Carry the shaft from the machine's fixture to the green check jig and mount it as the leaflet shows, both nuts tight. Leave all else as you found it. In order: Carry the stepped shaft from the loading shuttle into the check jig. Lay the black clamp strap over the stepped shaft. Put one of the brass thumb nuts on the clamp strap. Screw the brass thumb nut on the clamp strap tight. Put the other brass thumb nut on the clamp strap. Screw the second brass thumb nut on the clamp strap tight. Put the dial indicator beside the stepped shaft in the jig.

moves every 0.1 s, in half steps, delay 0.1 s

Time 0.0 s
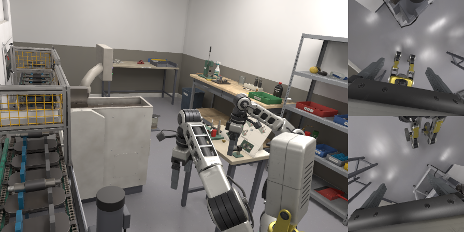C519 R578621504500600500462500408110e642600505 L519622437500600500538500592110e544601379

hold
R500496500 L500496500
R500488500e500488500 L500488500e500488500
R500476500e502474501 L500476500e499474497
R500466500e502464501 L500464500e499462497
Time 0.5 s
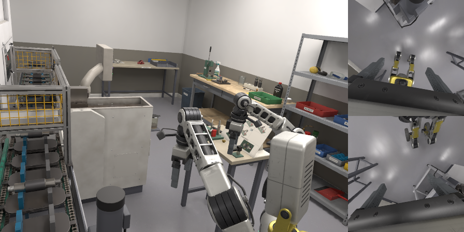C519 R578618504500600500462500408110e641598505 L519619437500600500538500592110e544598379

R500456500e498458499 L500456500e501460503
R500446500e495456497 L500448500e509456508
R500452500e497456498 L500452500e505456506
R500460500e500458500 L500458500e500458500
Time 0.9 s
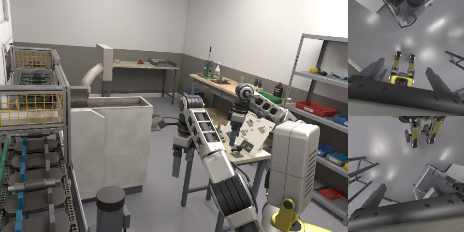C519 R578607504500600500461500408110e641588505 L520608437500600500538500592110e545589380

R500460500e502460501 L500460500e498460499
R500458500e500460500 L500460500e500460500
R500458500e500460500 L500460500e502458501
R500460500e500458500 L500458500e502458501
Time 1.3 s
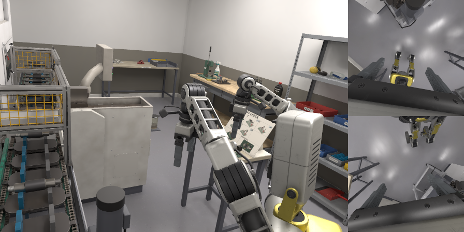C519 R578598504500600500461500408110e641579505 L519599437500600500538500592110e545580380

R500460500e500458500 L500458500e500458500
R500460500e500460500 L500460500e498460499
R500462500e500460500 L500462500e498462499
R500462500e500460500 L500462500e500460500
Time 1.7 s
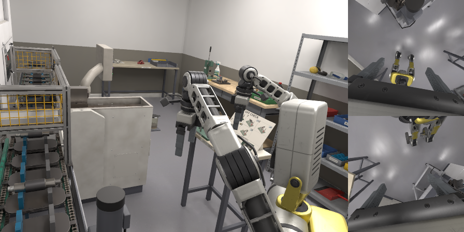C519 R578589504500600500461500408110e641570505 L519590437500600500538500592110e545571380

R500460500e500460500 L500462500e498460499
R500458500e500460500 L500460500e500460500
R500462500e500460500 L500460500e500460500
R500468500e503462502 L500466500e493462496
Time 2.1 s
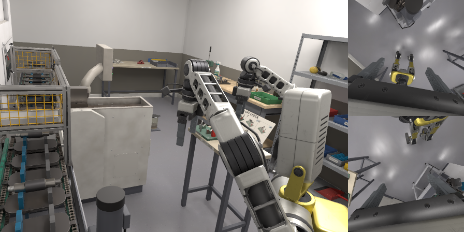C519 R578581504500600500462500408110e641561505 L519582437500600500538500592110e545562380

R500478500e505470506 L500478500e492468490
Re503486502
L500498500
hold
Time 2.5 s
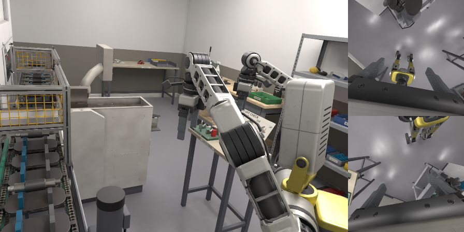C519 R578578504500600500462500408110e642557505 L519579437500600500538500592110e544558378

hold
hold
R495508511489508512460e512524532 L512502472503500502460
R490520525478520526460e528548558 L525504442508500503460
R482528534463530537460e547566563 L536504415514500505460
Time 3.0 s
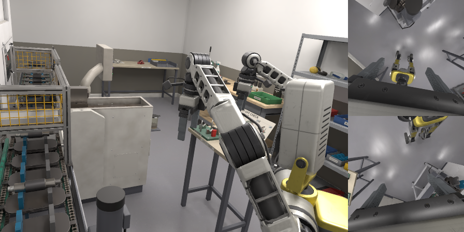C519 R577579506494600494458492410092e645562511 L521579433499600502538499592086e544556368

R472532537451534547473e557584563 L545506398515500506479
R461528532442534550500e552602566 L546506389515498506500
R454520525436532548500 L545508395514498505500
R448512516434530544500 L536506415509500504500e502540405
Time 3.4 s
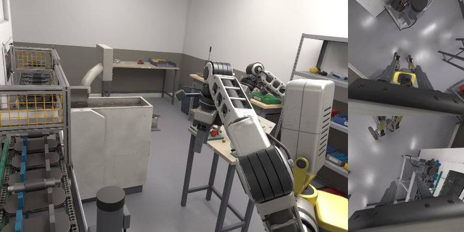C519 R571586513456582464448444435050e655584526 L531581411494599514538490592050e548560337

R444502508432526543500 L526504438506500502500e489540437
R440490500430520539500 L512504467e491524470
R438482494425516536500 L504502491500500500500
R440472493421514534500
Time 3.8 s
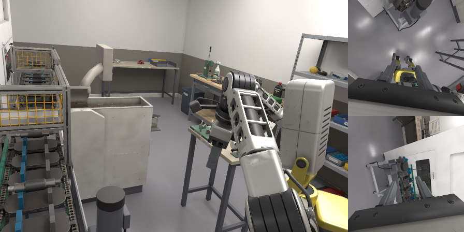C519 R558585513428538442464408484050e653612536 L535582400492598518538486591050e547566328

R440464496421512531500
R440464503422512527500
R440466510419514523500
R435468514417514516500
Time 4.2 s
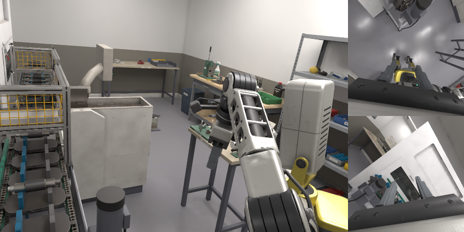C519 R545578513419485443486411544050e645632538 L535582400492598518538486591050e547565328

R430474510418514510500
R432480500433512503500
R440484488448508498500
R448484484453506497500
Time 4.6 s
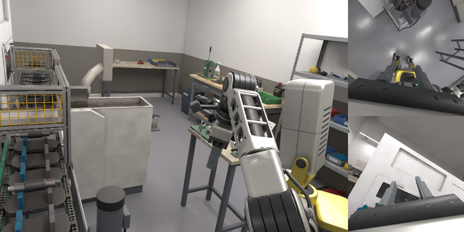C519 R530573514417454468496448585050e636635539 L535582400492598518538486591050e547565329

R454490483463508494500
R461496486474510492500e477444509
R467498492480512491500
R468498493481512489500
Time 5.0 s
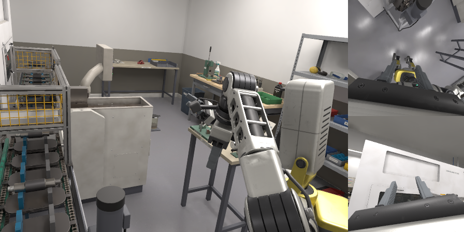C519 R520571510414451485499472596050e629625541 L535582400492598518538486591050e547565329

R465500495484518482500
R462502503487528472500
R468504515493538464500
R485502536504548455500
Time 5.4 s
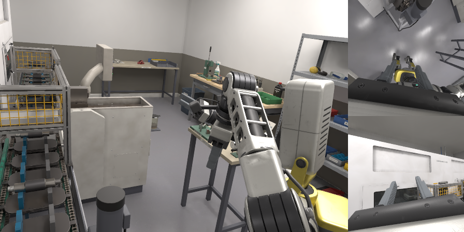C519 R512571510406465505512482598050e620615541 L535582400492598518538486591050e547565329

R508502552514554444500
R534508550519552436500
R556512545523548431500
R578512541524544429500
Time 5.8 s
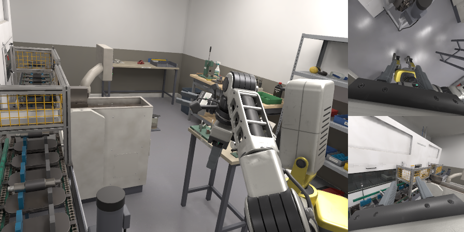C519 R516572520409503541536461584050e616600538 L535582400492598518538486591050e547565329

R592506539522540433500
R587500532517534446500
R565496525510524463500e509464487
R533498515505514482500
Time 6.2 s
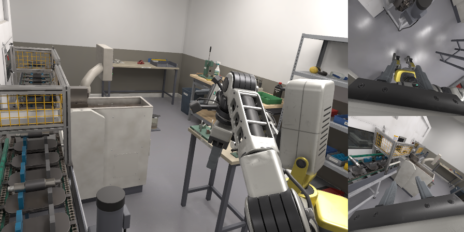C519 R534573527431531565533433567050e617590535 L535582400492598518538486591050e547565329

hold
hold
hold
hold
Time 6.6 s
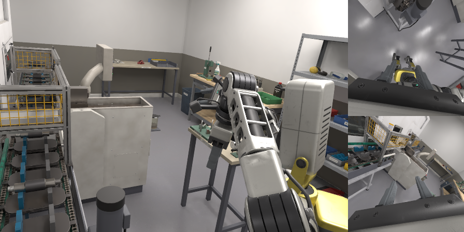C519 R537573528435534569532430564050e617590534 L535582400492598518538486591050e547565329

hold
B502500499
B505500495
B510500491
B515500486
